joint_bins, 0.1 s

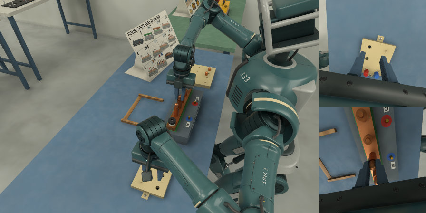R joints 117 11 -103 105 -65 77 -2, 353 26 139, 0 0 -100, -100 0 0, 15. L joints 113 90 -102 122 -84 100 -58, 329 402 121, 0 1 -100, 100 1 0, 35. Torso joints 348. Base. Camera 184 723 736, 26 -69 -68, -94 -35 -1

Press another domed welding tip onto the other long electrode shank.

127 128 128 128 127 127 128 0 128 128 128 128 128 128 128 82 128 128 128 128
